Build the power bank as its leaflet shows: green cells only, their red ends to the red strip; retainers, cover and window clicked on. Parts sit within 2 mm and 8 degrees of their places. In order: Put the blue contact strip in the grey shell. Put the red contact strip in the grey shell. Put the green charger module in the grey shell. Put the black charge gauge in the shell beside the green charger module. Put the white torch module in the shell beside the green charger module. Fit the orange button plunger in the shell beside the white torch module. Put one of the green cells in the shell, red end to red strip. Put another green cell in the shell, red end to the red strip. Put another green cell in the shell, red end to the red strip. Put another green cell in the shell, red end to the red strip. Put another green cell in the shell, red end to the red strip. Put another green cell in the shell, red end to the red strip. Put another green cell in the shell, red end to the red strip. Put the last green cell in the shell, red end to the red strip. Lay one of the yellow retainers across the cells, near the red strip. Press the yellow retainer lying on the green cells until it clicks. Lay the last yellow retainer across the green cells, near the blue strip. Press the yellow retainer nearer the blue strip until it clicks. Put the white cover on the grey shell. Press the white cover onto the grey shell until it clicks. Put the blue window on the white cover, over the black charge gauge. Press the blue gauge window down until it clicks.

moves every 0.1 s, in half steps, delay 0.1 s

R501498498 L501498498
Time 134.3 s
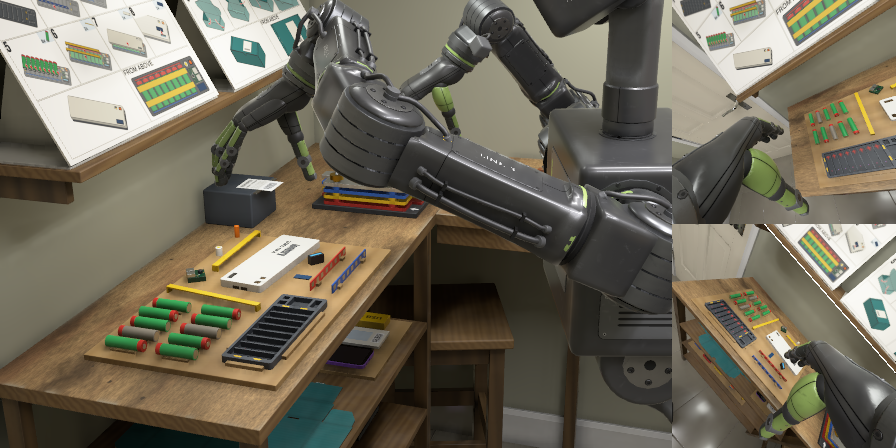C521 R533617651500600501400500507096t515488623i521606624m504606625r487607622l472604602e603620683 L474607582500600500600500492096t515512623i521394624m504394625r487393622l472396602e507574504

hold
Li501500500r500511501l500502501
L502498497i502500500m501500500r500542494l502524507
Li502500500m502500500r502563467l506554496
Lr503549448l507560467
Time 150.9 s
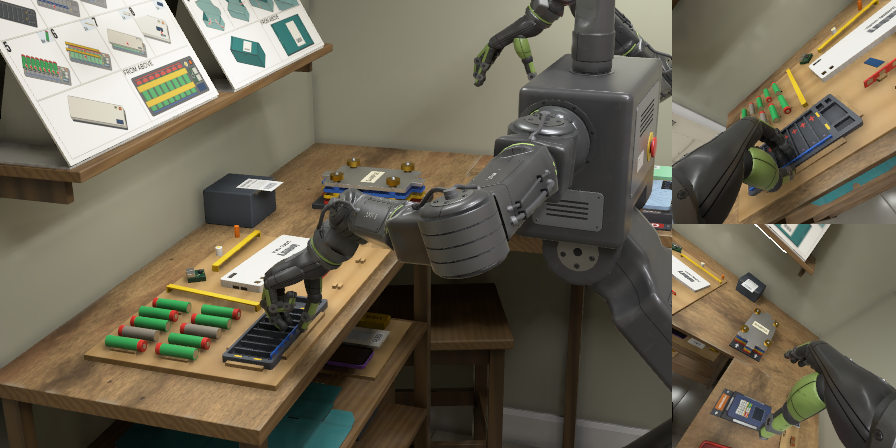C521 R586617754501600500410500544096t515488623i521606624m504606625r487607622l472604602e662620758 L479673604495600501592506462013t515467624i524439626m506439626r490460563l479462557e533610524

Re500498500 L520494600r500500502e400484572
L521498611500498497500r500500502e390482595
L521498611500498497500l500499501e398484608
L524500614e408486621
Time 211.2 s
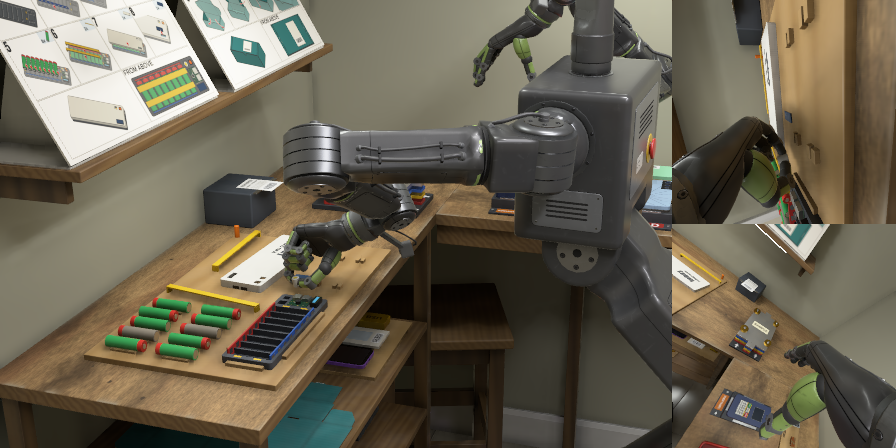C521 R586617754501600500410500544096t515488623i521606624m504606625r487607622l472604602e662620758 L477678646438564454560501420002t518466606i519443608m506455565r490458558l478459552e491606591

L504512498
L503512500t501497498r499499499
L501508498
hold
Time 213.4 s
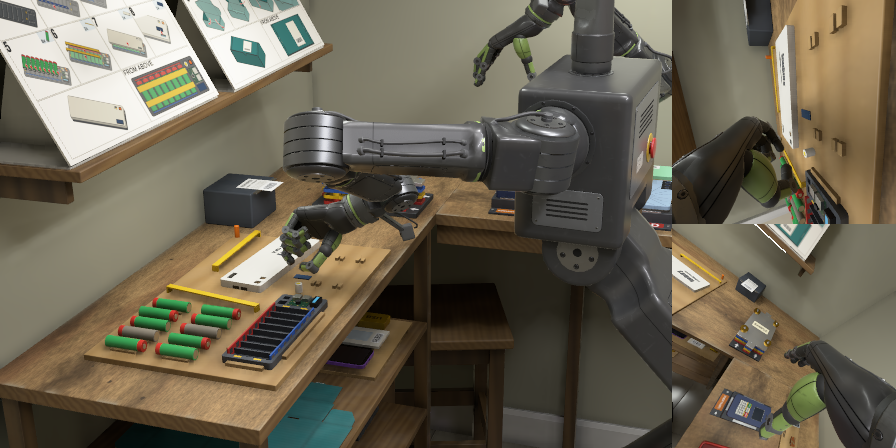C521 R586617754501600500410500544096t515488623i521606624m504606625r487607622l472604602e662620758 L478670646438564454560501420010t518471606i518435608m506457574r490459565l478461559e491601589

hold
hold
hold
Lt500503504i499496506
Lt500513514i497484515
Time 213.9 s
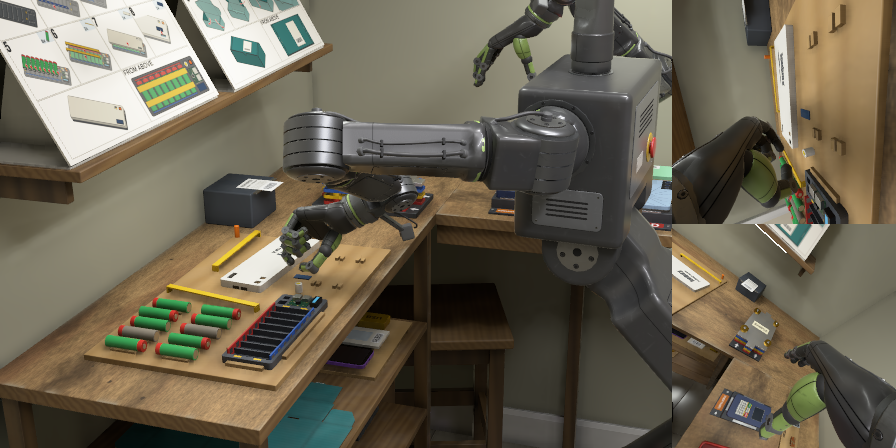C521 R586617754501600500410500544096t515488623i521606624m504606625r487607622l472604602e662620758 L478670646439564454560500420010t518471606i518435608m506457574r490460566l478461559e491601589

Lt500528518i497470516
Lt498535511i499467508
Lt498527502
Lt498513498i501492498
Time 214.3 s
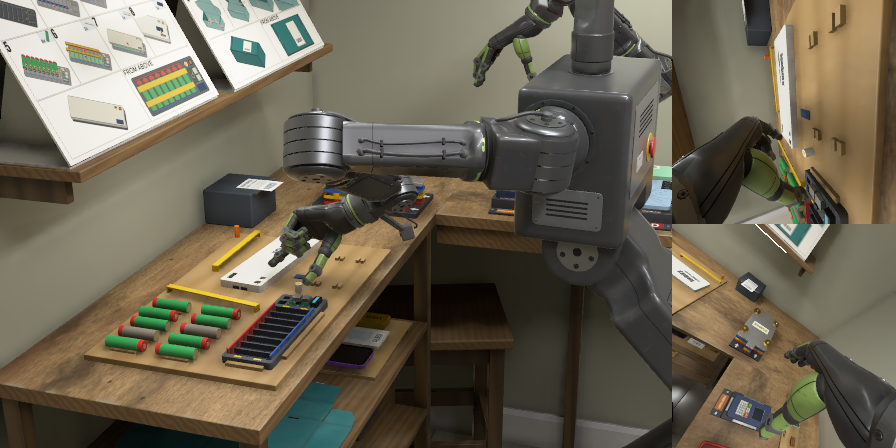C521 R586617754501600500410500544096t515488623i521606624m504606625r487607622l472604602e662620758 L478670646439564454560500420062t517504625i514398625m506457575r490460566l478461559e491601589

hold
hold
hold
hold
L500498497502500497500t500484501i500510500
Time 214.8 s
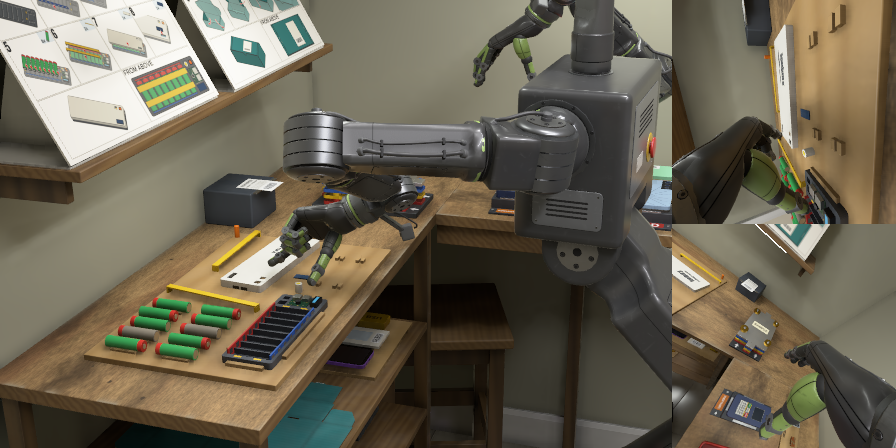C521 R586617754501600500410500544096t515488623i521606624m504606625r487607622l472604602e662620758 L478670646439564454560500420069t515512623i515399625m506457575r490460566l478461559e491601589

L500498497506500492500t500483501i500511500
L500496497511500488500t500485501i500510500
L500496500515500484500t500486500i500510499
L500496500516500479500t500485500i500512500
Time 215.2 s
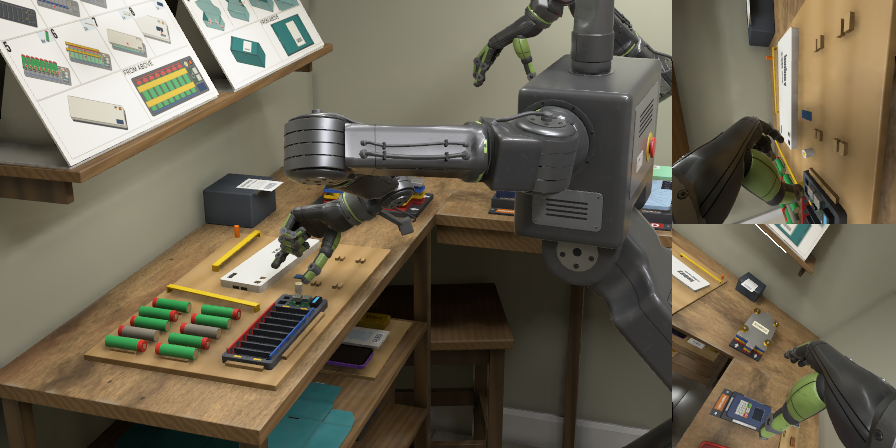C521 R586617754501600500410500544096t515488623i521606624m504606625r487607622l472604602e662620758 L478670646443570457560501420045t516494624i515411626m506457575r490460566l478461559e492601585

L500496497517500478500t500487500i500512500
L500496497517500478500t500490500i500512500
L500496497517500478500t500492500i500512500
L498496496517500478500t500492500i500510500e514494455
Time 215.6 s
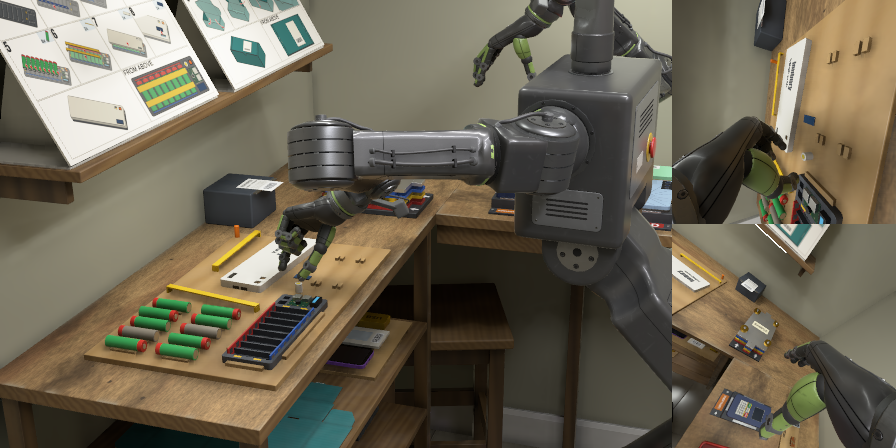C521 R586617754501600500410500544096t515488623i521606624m504606625r487607622l472604602e662620758 L478670647456583467560500420021t515478624i515427625m506457574r490460566l478461559e493601575

L497496498518500479500t500498499i500504499m500500499r500500499
L498496499517500480500t500498500i500503500m500499500r501500500
L500496497516500479500t500498500i500503500r500500499
L498498496517500478500t500494499i501507499m500500497r500500498l501500498
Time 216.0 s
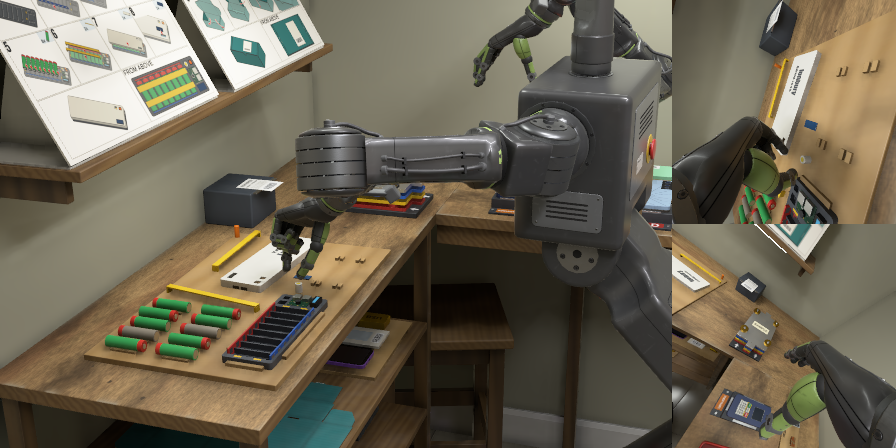C521 R586617754501600500410500544096t515488623i521606624m504606625r487607622l472604602e662620758 L479670647469593478560501420013t515473624i515434625m507456574r490460566l478461559e496600566

L497498498517500478500t500499500i500501500m499500500r499500500l501500500
L500500497517500478500i499498500m500500501r500500501
L500500497517500478500
L498506499516500479500l500500501
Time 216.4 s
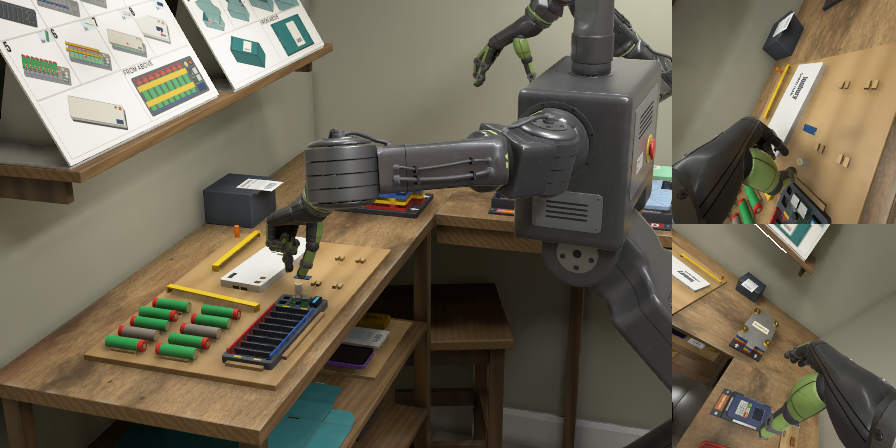C521 R586617754501600500410500544096t515488623i521606624m504606625r487607622l472604602e662620758 L479670647485598490560501420010t515471624i515436625m506456574r490460566l479461559e499601559

L498512499514500481500e509504482
L498512499511500486500
L497506498509500492500
hold
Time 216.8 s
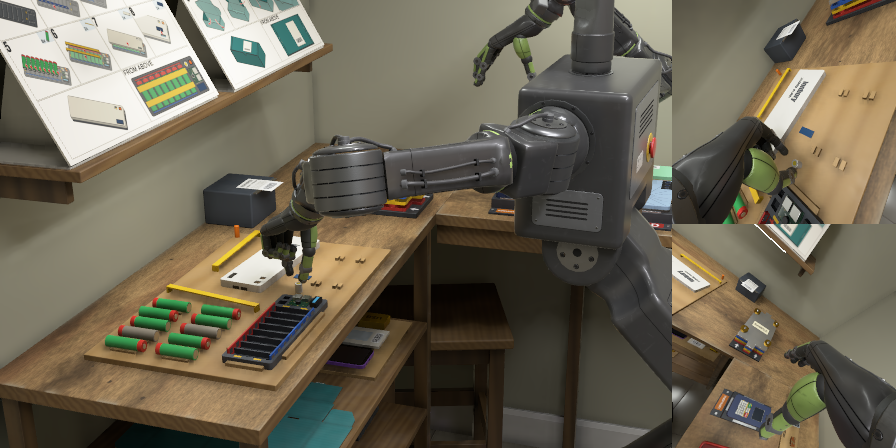C521 R586617754501600500410500544096t515488623i521606624m504606625r487607622l472604602e662620758 L479672647498600499560501420011t515471624i515435625m507456574r490460566l479461560e501602555

L501500498501500498500
hold
hold
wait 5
L503508500
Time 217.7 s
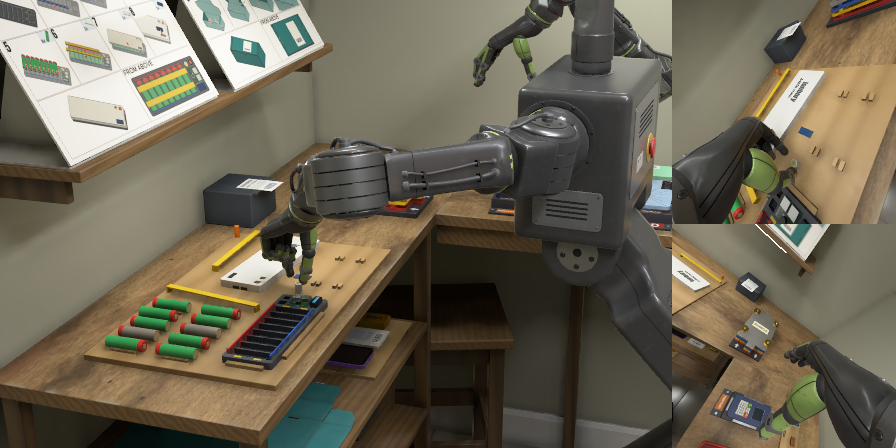C521 R586617754501600500410500544096t515488623i521606624m504606625r487607622l472604602e662620758 L479672647499600500560501420011t515471624i515435625m507456574r490460566l479461560e502603554

L506516499
L506518499
L501516498t499495500i500504500
hold
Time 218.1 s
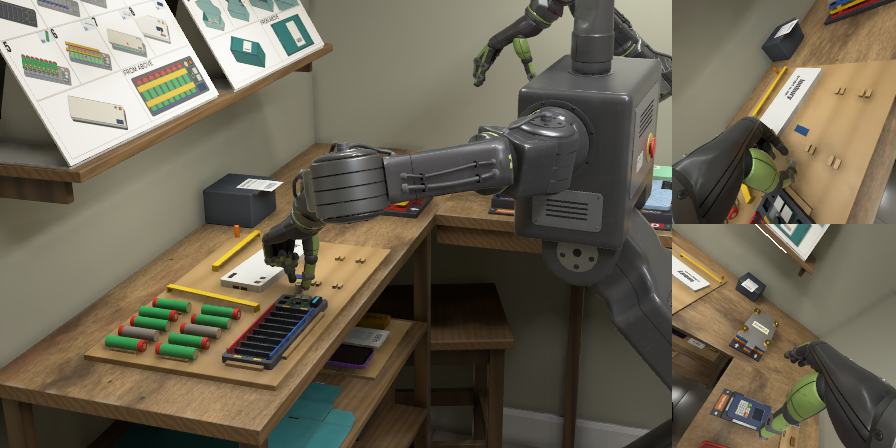C521 R586617754501600500410500544096t515488623i521606624m504606625r487607622l472604602e662620758 L480676648499600500560501420010t515471624i515435625m507456574r490460566l479461560e501604554

Li501504500
Lt500496500i500504500
Lt500496500i500504500
Lt500498500i500502500
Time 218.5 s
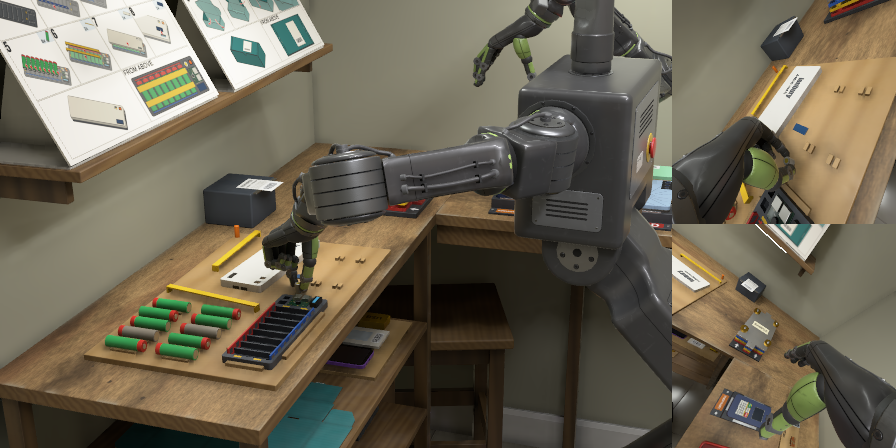C521 R586617754501600500410500544096t515488623i521606624m504606625r487607622l472604602e662620758 L480676647499600500560501420003t515466624i516440625m507456574r490460566l479461560e501605554

Lt501497499i501503499m500500499l500500499
Lt501492497i501508497m500500497r500500497l500500498
L500498497498498499500t501491497i501509497l501500497
L494484485495486496500t501490497i502509497m500500497r500500497
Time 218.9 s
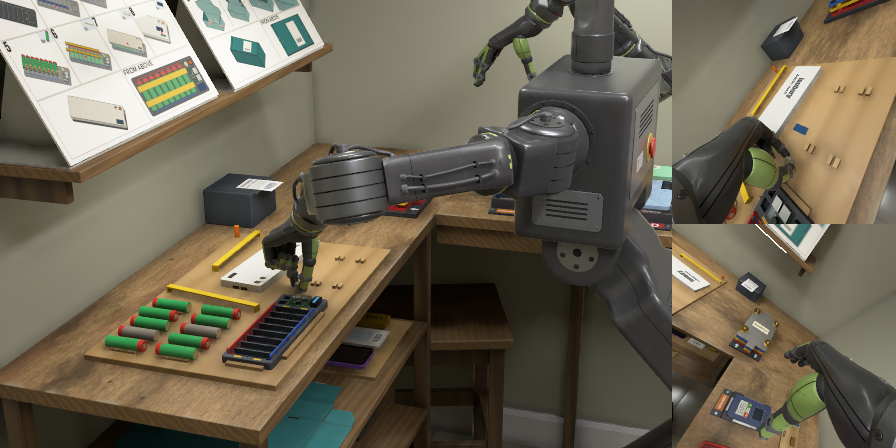C521 R586617754501600500410500544096t515488623i521606624m504606625r487607622l472604602e662620758 L480676647499600500561501420001t515465624i516441625m507456572r490460564l479461558e501605554

L485470471492472491500m500500497r500500497l501499497
L473474447486448482500i501509497m500500497r500500497
L465488431481432476500m500500497r500500497l500500498e502480501
L469496439484442478500m500500497r500500497l500500498
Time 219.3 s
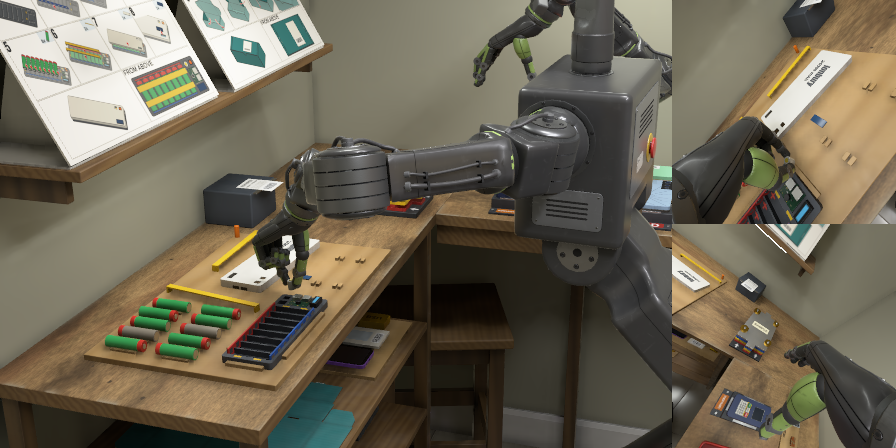C521 R586617754501600500410500544096t515488623i521606624m504606625r487607622l472604602e662620758 L476672639510599494580488441001t515465624i516442625m507456569r490460561l479460555e502603553

L479498459489460484500
L490500477494478491500m500500497r500499498l500499498
hold
Lm500500497r500499499
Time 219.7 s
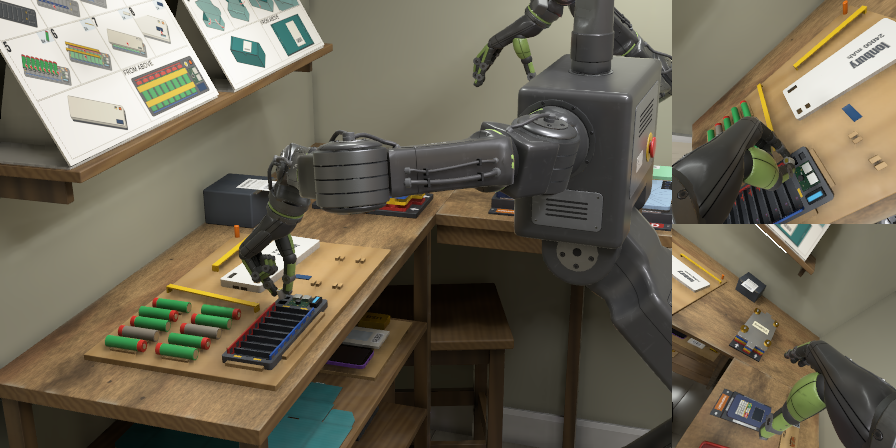C521 R586617754501600500410500544096t515488623i521606624m504606625r487607622l472604602e662620758 L473672631522597492590476465001t515465624i516442625m507456565r490459558l479460552e502601553

Lm500499498r499499499l500499499
hold
hold
Lr500499499
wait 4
L498502499
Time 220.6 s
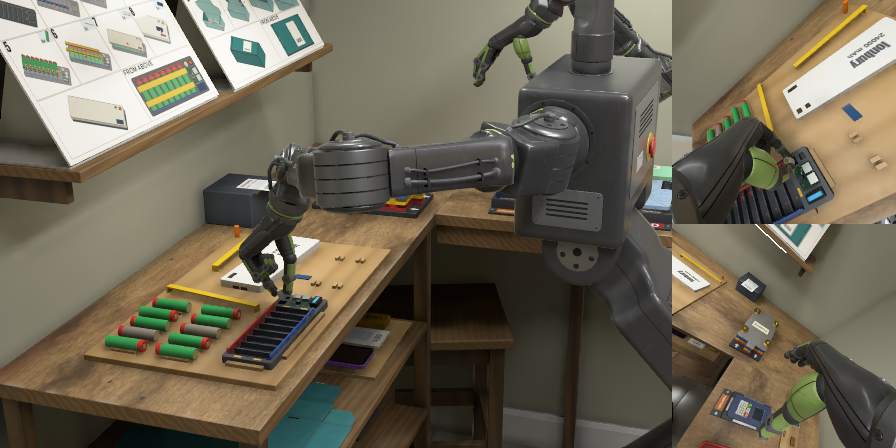C521 R586617754501600500410500544096t515488623i521606624m504606625r487607622l472604602e662620758 L473672631522597491590476464002t515465624i516442625m507455563r490458556l478458551e502601553

L498506499498500499500
L500510500
L500510500500500497500
L497506500
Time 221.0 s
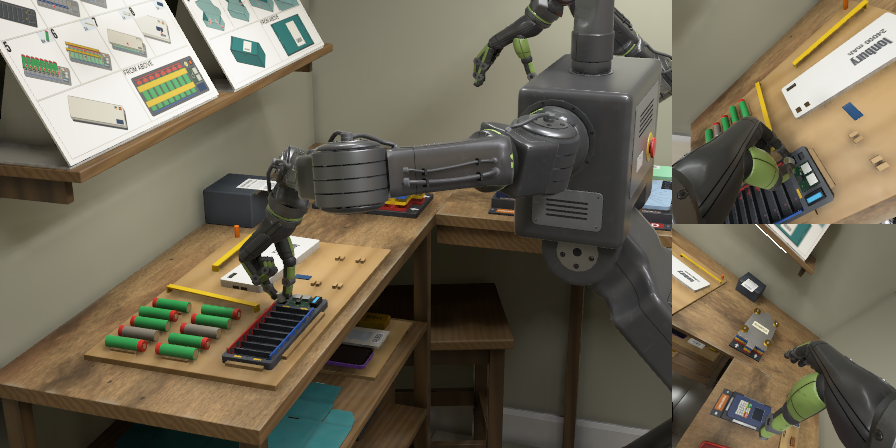C521 R586617754501600500410500544096t515488623i521606624m504606625r487607622l472604602e662620758 L473673631523597491590475465002t515465624i516442625m507455563r490458556l478458551e502601554

L496502499500500500500
L498500499502500507500
L502500497505500514500
L505500496507500518500
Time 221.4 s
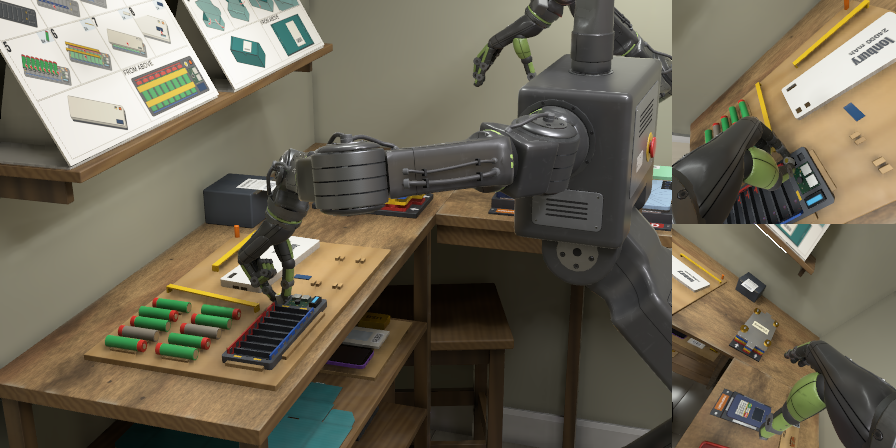C521 R586617754501600500410500544096t515488623i521606624m504606625r487607622l472604602e662620758 L472674631520598492591478464002t515465624i516442625m507455563r490458556l478458551e502602554

L505500496508500519500
L505500496507500518500
L505500496507500518500
L507500498507500518500
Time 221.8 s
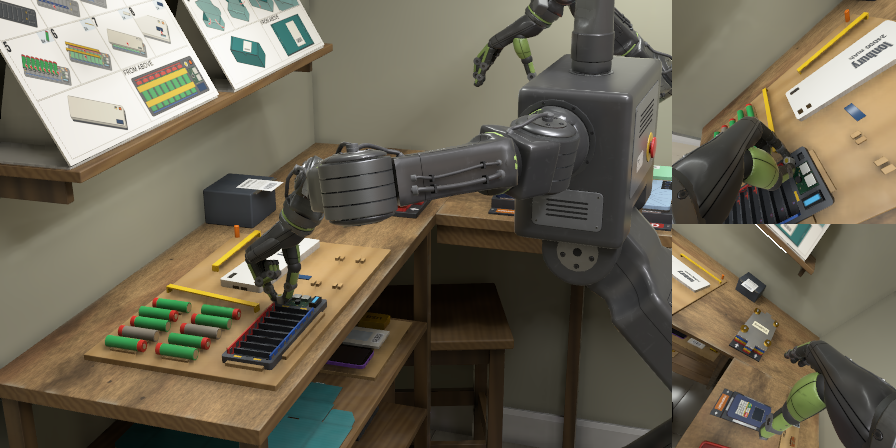C521 R586617754501600500410500544096t515488623i521606624m504606625r487607622l472604602e662620758 L473674631507600497593492463002t515465624i516442625m507455563r490458556l478458551e504603550

L507500498508500516500
hold
hold
L500500500500500500500
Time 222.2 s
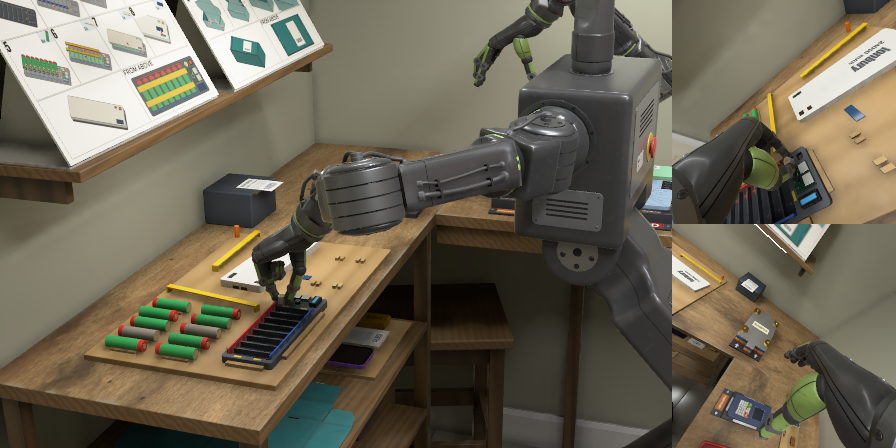C521 R586617754501600500410500544096t515488623i521606624m504606625r487607622l472604602e662620758 L473675631498600501593502463002t515465624i516442625m507455563r490458556l478458551e506606547

hold
hold
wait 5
Lt500495499i501505499
Lt500499500i500501500
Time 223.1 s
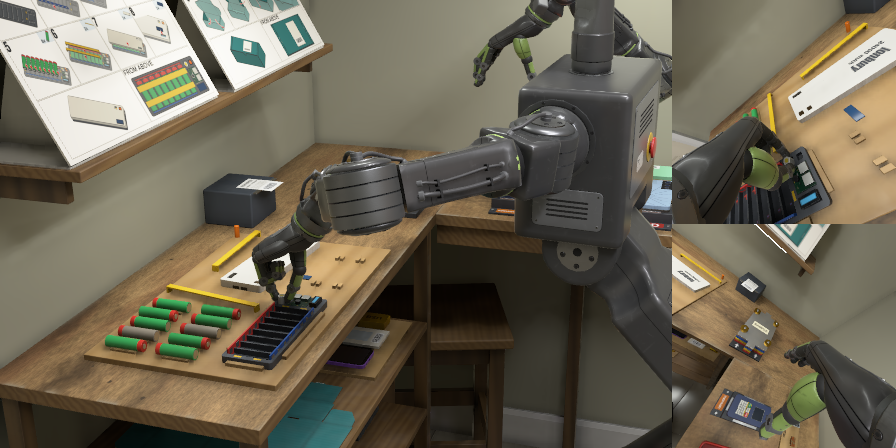C521 R586617754501600500410500544096t515488623i521606624m504606625r487607622l472604602e662620758 L473675631498600501593502463002t515465624i516442625m507455563r490458556l478458551e506606547

Lt500502500i500498500
Lt500504500i499497500
hold
Li500499500
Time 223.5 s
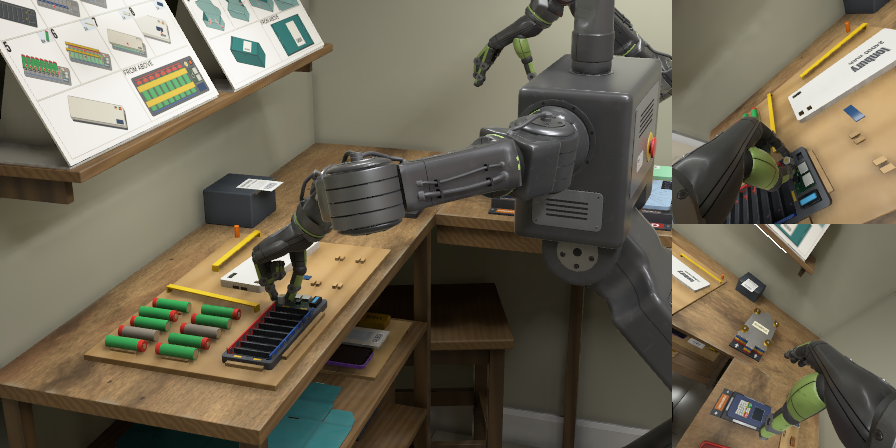C521 R586617754501600500410500544096t515488623i521606624m504606625r487607622l472604602e662620758 L473675631498600501593502463005t515466624i515439625m507455563r490458556l478458551e506606547

hold
hold
L497492508t501502500
L492476524e486482522
L483468552i500499500m500501503r500501502l500501501
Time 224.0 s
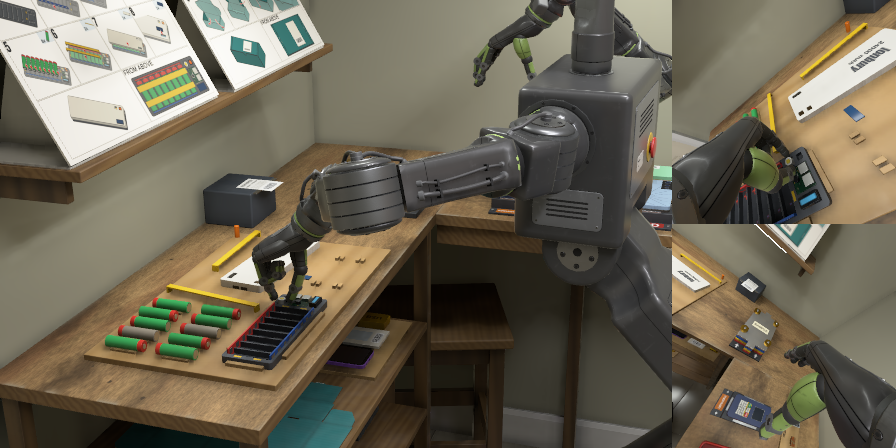C521 R586617754501600500410500544096t515488623i521606624m504606625r487607622l472604602e662620758 L473674631498600501593502463007t515469624i516438625m507455563r490458556l478458551e506605548

L473476585t500501500r500501504l501503503
L466488607m500501507l501502505
L465496616i500499500m499500505r500501506l500501503e455490616
L465498619500500500500m499500504l500500502e464492623
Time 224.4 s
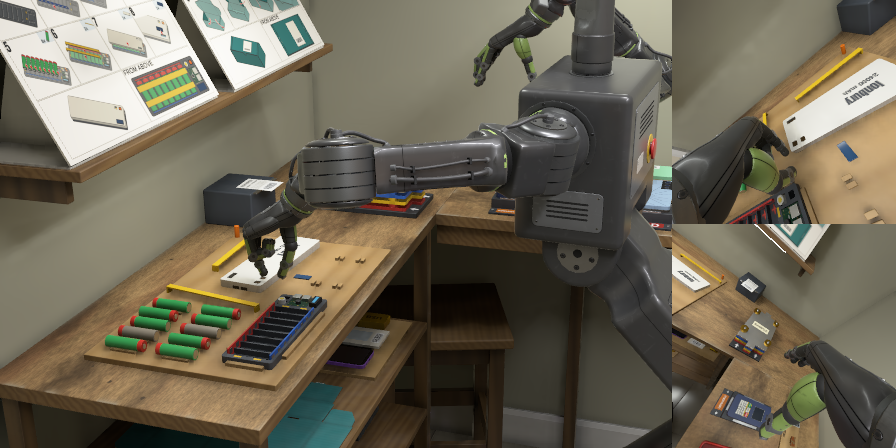C521 R586617754501600500410500544096t515488623i521606624m504606625r487607622l472604602e662620758 L468669648498600501593502463009t515470624i516437626m507456567r490459560l479461554e497602564

L465498619m500500502r500500505l500500502
L465498619m500500502r500500502
L463498618m500500502r500500502l501500502
L463500618m500500502
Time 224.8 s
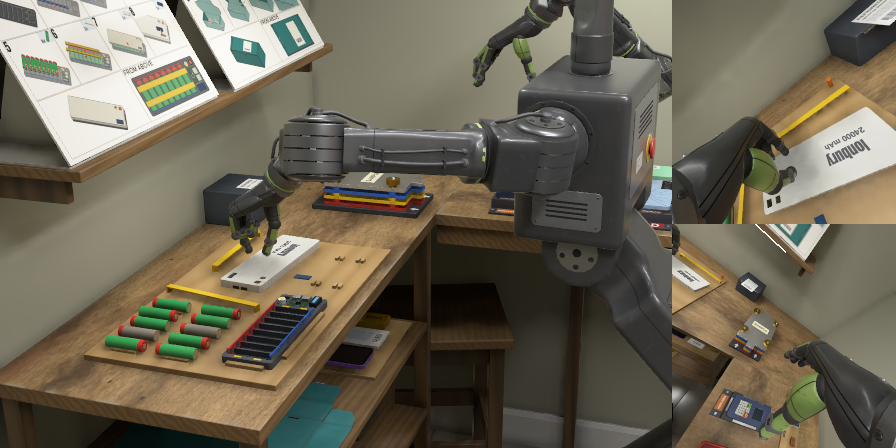C521 R586617755501600500410500544096t515488623i521606624m504606625r487607622l472604602e662620758 L460669675499600500593501463009t515470624i516436626m506456571r490460565l478461557e491601590

L463498618m500500502l500500502e516512625
L465500612500500500500
L470502600l500500501
L472506587
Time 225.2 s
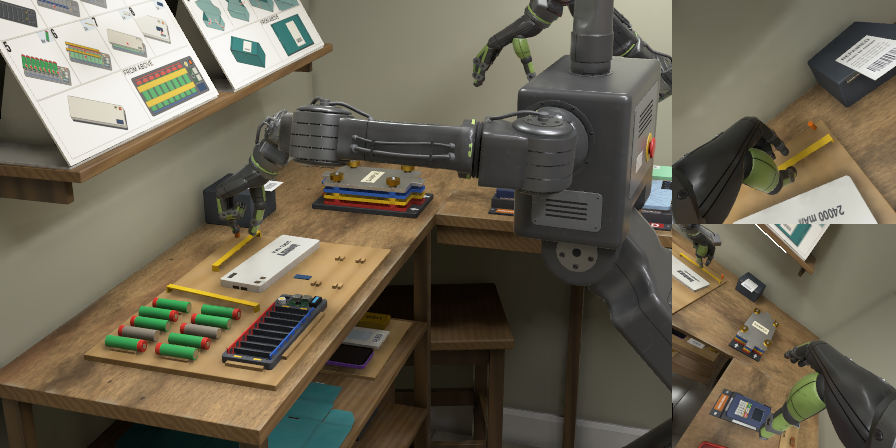C521 R585617755501600500410500544096t515488623i521606624m504606625r487607622l472604602e662620758 L453669700500600500593500463009t515470624i516436626m506456574r490460566l478461559e494605617

L478502566
L484500541
L491500516
L496498502
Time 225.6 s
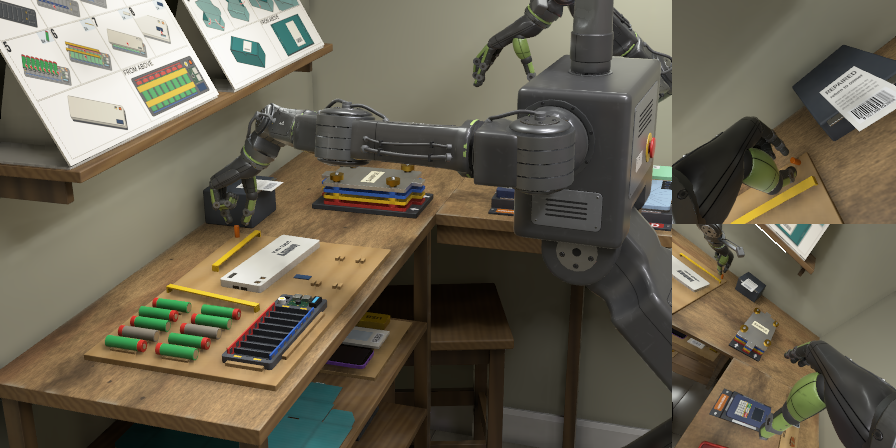C521 R586617755501600500410500544096t515488623i521606624m504606625r487607622l472604602e662620758 L449671716500600500593500463009t515470624i516436626m506456574r490460566l478461560e503611636

hold
hold
hold
hold
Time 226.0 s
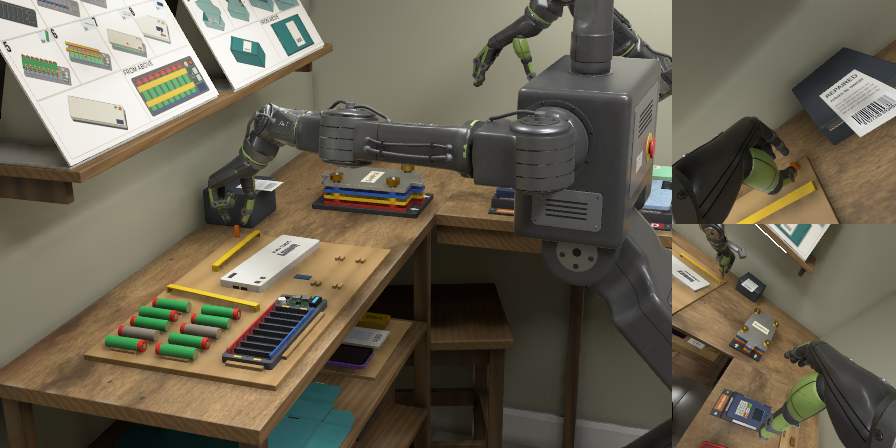C521 R586617754501600500410500544096t515488623i521606624m504606625r487607622l472604602e662620758 L448671716499600500593501463009t515470624i516436626m506456574r490460566l478461560e504611637

L501496496
L502496494
hold
hold
hold
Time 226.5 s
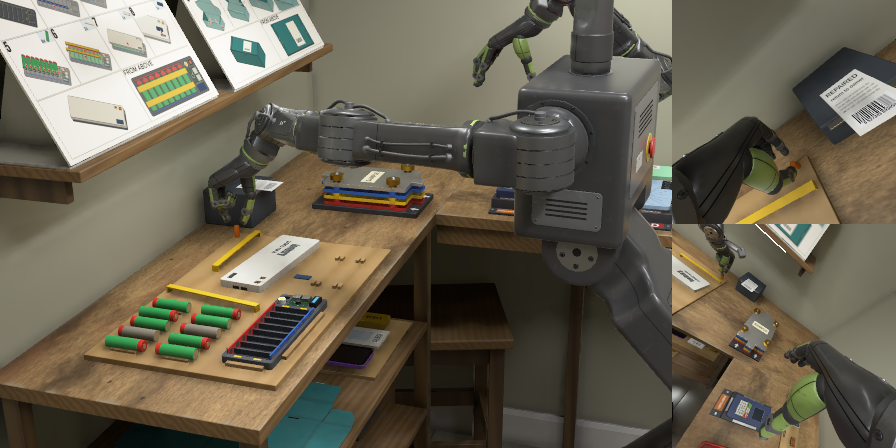C521 R586617755501600500410500544096t515488623i521606624m504606625r487607622l472604602e662620758 L448670716499600500593501463009t515470624i516436626m506456574r490460566l478461560e503611636

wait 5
L501506498
L502512497e502518501
L504516498e503524500
L502514497t500496500i500505500
